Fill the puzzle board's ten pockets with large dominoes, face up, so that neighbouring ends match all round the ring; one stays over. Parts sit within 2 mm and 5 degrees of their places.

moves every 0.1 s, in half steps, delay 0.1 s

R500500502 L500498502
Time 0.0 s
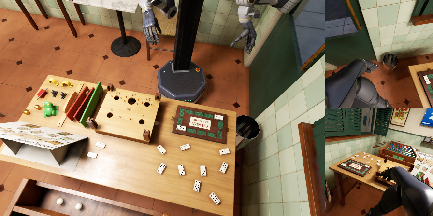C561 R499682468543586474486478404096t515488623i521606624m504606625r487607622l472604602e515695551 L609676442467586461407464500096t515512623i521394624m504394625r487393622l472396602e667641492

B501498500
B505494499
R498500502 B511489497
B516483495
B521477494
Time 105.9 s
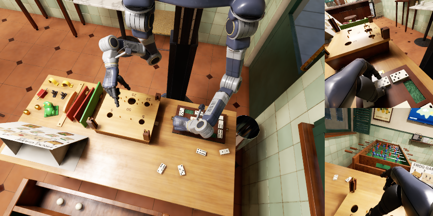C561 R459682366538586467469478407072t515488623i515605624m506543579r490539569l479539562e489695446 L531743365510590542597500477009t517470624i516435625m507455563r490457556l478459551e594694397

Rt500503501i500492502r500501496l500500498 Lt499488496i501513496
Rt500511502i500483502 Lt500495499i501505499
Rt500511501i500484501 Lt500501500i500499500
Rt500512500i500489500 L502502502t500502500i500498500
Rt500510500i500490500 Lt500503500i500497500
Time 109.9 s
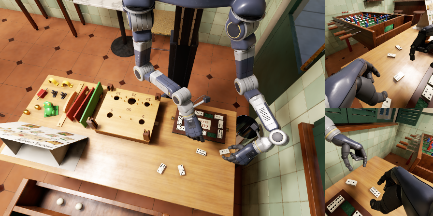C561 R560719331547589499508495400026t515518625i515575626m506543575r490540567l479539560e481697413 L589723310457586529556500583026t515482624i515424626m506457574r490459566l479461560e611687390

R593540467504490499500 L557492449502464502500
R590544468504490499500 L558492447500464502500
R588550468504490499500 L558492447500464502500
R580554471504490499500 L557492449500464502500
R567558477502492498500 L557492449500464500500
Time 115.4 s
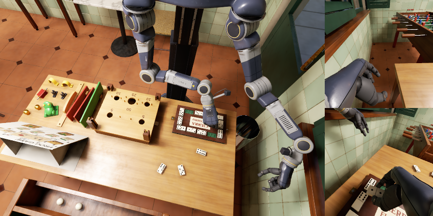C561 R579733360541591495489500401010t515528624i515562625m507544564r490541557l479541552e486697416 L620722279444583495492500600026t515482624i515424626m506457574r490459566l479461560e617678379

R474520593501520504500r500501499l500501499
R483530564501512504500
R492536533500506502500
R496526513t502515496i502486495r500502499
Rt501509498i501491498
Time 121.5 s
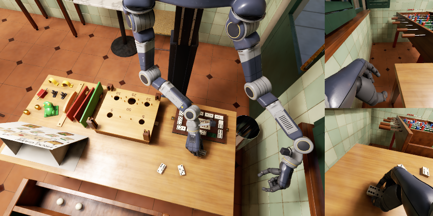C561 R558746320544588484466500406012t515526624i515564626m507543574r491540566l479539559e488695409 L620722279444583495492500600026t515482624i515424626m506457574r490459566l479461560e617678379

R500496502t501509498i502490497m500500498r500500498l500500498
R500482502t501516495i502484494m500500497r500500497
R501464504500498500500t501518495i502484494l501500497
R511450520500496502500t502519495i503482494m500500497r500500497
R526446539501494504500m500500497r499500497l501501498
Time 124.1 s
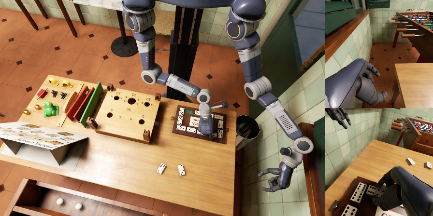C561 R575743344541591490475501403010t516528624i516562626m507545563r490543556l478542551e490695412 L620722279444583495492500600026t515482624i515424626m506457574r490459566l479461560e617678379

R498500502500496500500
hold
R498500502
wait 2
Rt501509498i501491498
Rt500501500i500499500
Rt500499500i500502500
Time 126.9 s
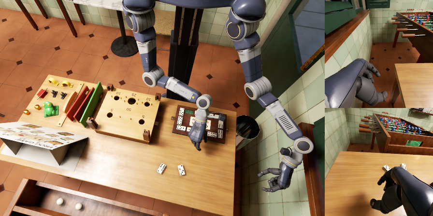C561 R556732324534590472436500423025t515519625i515575625m506543574r490540566l479539559e492694406 L620722279444583495491500600026t515482624i515424626m506457574r490459566l479461560e617678379

R450500449498536500500
R450500449498536500500
R450502449498536500500
R452506449498536500500
R452510449498536500500
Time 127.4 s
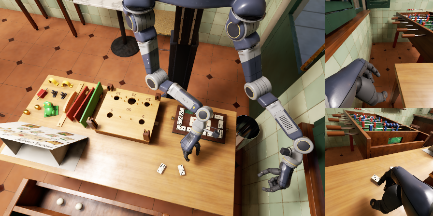C561 R543733309523589461414500449025t515519625i515575625m506543574r490540566l479539559e497690399 L620722279444583495491500600026t515482624i515424626m506457574r490459566l479461560e617678379

R453516452498534500500
R457524456498530500500
R467532468498522500500
R480536485498512500500
R492528497500506500500
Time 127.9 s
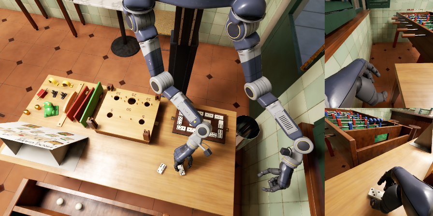C561 R531741296512588454403499474025t515519625i515575625m506543574r490540566l479539559e504682388 L620722279444583495491500600026t515482624i515424626m506457574r490459566l479461560e617678379

R498512502
hold
R497500504
hold
R495506503t500507500i500495500
R493514507
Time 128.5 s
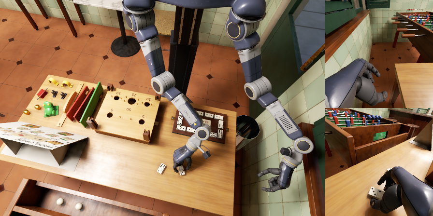C561 R531743296511588455403499475025t515519625i515575625m506543574r490540566l479539559e505681387 L620722279444583495492500600026t515482624i515424626m506457574r490459566l479461560e617678379

R493518507t500507500i500495500
R497514506t500505500i500495500
R499506504t500505500i500495500
Rt500505500i500495500
Rt500505500i500495500
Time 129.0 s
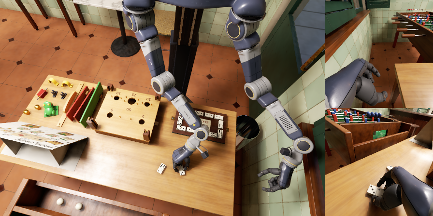C561 R531746297511588455403499475012t515529625i515567625m506543574r490540566l479539559e505681387 L620722279444583495492500600026t515482624i515424626m506457574r490459566l479461560e617678379

Rt500502499i500497499
Rt500508497i501491497m500500499r500500499l500500499
R498490502t501515495i502485495m500500497r500500497l501500497
R498476502t501517494i502484495
R498460512500498498500m500500497r500500497
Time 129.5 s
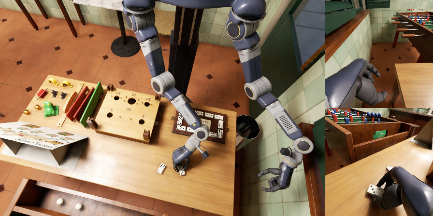C561 R531744297511589455403499475009t515530624i515565625m506543571r491540563l479539557e504681387 L620722279444583495492500600026t515482624i515424626m506457574r490459566l479461560e617678379

R502446527500490498500m500500497r500500497l501500497
R506444550500482500500m500500497
R510456575502472502500m500500497r499500497
R514470589502466502500m500500497r499500497l500500498
R515482594502466500500
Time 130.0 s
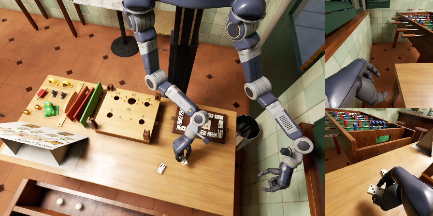C561 R533732312520589459410500456008t515531624i515565625m506544567r490540559l479539554e493692403 L620722279444583495492500600026t515482624i515424626m506457574r490459566l479461560e617678379

R515490594502464500500m500500497r500501498l500501498
R515494592502464502500
R513496591502464502500
R515498592502464502500m500501498r500501499l500501499
R515500592502466502500
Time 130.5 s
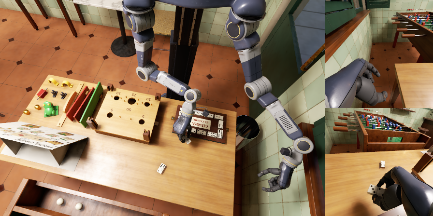C561 R538730338530590469430500429009t515531624i515565625m507544564r490541557l479540552e481698422 L620722279444583495492500600026t515482624i515424626m506457574r490459566l479461560e617678379

R515500592502466502500
R515500592502464500500r499501499l500501499
R515502592502464500500
R513504591502466502500
R515508592502466502500r500502499
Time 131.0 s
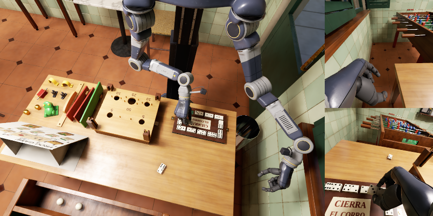C561 R542731363537591482457500410009t515531624i515565625m507545563r490542556l478542551e469696439 L620722279444583495492500600026t515482624i515424626m506457574r490459566l479461560e617678379

R514516585500466502500
R513524579500470502500
R508532560502478500500
R505538531500488500500
R500530512500496500500
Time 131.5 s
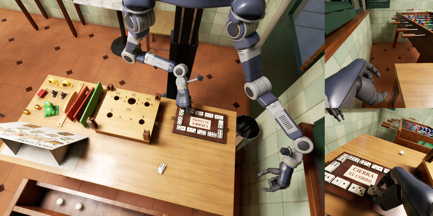C561 R546738381538592491479499402009t515531624i515565625m507545563r490543555l478542550e460693447 L620722279444583495492500600026t515482624i515424626m506457574r490459566l479461560e617678378

R499514504
hold
hold
hold
R500502502500502502500
R500506502499506504500
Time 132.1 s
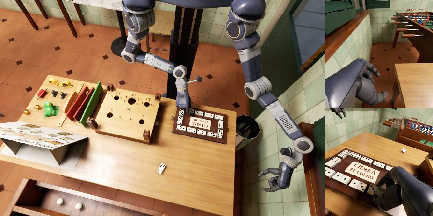C561 R546741381538592491479500402009t515531624i515565625m507545563r490543555l478542550e461693446 L620722279444583495492500600026t515482624i515424626m506457574r490459566l479461560e617678379

R500506502
R500506502
R498506502
R498504502500500498500
R497504504499500494500
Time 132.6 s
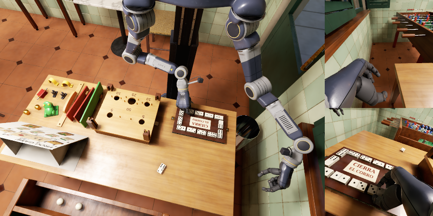C561 R546742381537593490477499403009t515531624i515565625m507545563r490543555l478542550e461693445 L620722279444583495492500600026t515482624i515424626m506457574r490459566l479461560e617678379

R497504504497500493500
R498502502499500496500
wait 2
Rt501512497i502488497
Rt501504499i501496499
Rt500499500i500501500
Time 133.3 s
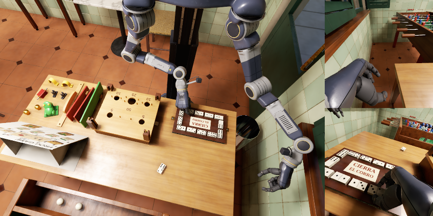C561 R546743381540591490477500403009t515531624i515566625m507545563r490543555l478542550e460693447 L620722279444583495492500600026t515482624i515424626m506457574r490459566l479461560e617678378

Rt500498500i500502500
Rt500496500i500503500
Rt500495500i500504500
Rt500484500i500513500m500499505r500498504l501498502
Rt499472500i500524500m500498507l500498505
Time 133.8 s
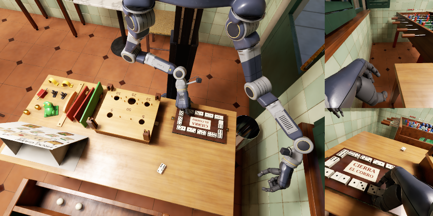C561 R546743381540591490477500403014t515528623i515569625m507545563r490543555l478542550e460693447 L620722279444583495492500600026t515482624i515424626m506457574r490459566l479461560e617678378

Rt499471499i500526499m500498508r500498507l500499504
Rt499478499i500520498m500500506l500499506
Rt500498500i500507499m500501505r500500502
Rt500506501i500494501r500500502l501499504
Rt500508501i500491501r500500502
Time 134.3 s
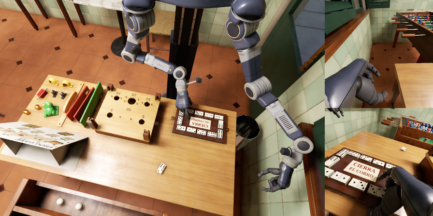C561 R546743382540591490477500403057t515499624i515598624m507543573r490541563l478539558e460693447 L620722279444583495492500600026t515482624i515424626m506457574r490459566l479461560e617678379

Ri500492501
Rr500500502
hold
Rr500499501
R500496502
R498490502
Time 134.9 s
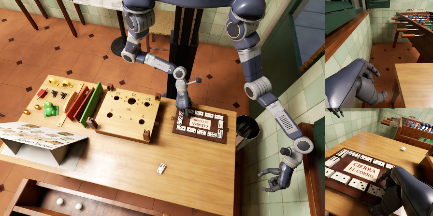C561 R546743381540591490477500403046t515505624i515588625m507544574r490540566l479539559e460693447 L620722279444583495492500600026t515482624i515424626m506457574r490459566l479461560e617678379

R494474499
R488456496500498498500
R472440483499494496500
R452430472499492494500
R437428463499490492500
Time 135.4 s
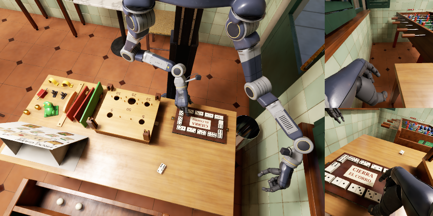C561 R543734380541591491479500402046t515505624i515588625m507544574r490540566l479539559e459691450 L620722279444583495492500600026t515482624i515424626m506457574r490459566l479461560e617678379

R432430458497488491500
R429432454497486491500e481484519
R427434453498486489500e485490508
R426438455500486490500e494498501
R428442456500486490500
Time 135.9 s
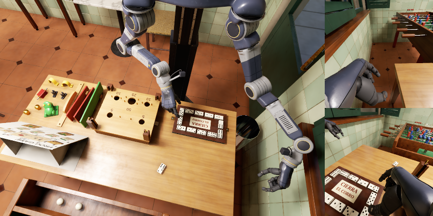C561 R525715368550587495490500401046t515505624i515588625m507544574r490540566l479539559e453687457 L620722279444583495492500600026t515482624i515424626m506457574r490459566l479461560e617677378

R439456462499488492500
R450472469499490494500
R472488483499494496500
R490496496
hold
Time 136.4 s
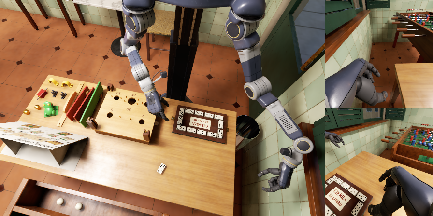C561 R511705358556583500500500400046t515505624i515588625m507544574r490540566l479539559e457689454 L620722279444583495492500600026t515482624i515424626m506457574r490459566l479461560e617678379

hold
hold
hold
R500500502
hold
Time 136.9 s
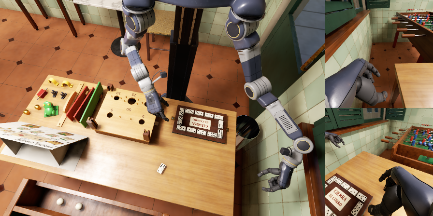C561 R511705358556583500500500400046t515505624i515588625m507544574r490540566l479539559e457689454 L620722279444583495492500600026t515482624i515424626m506457574r490459566l479461560e617678379

R500500502
hold
hold
hold
hold
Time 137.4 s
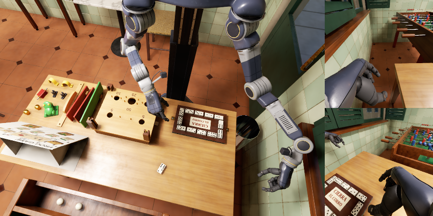C561 R511705358556583500500500400046t515505624i515588625m507544574r490540566l479539559e457689454 L620722279444583495492500600026t515482624i515424626m506457574r490459566l479461560e617678379

done
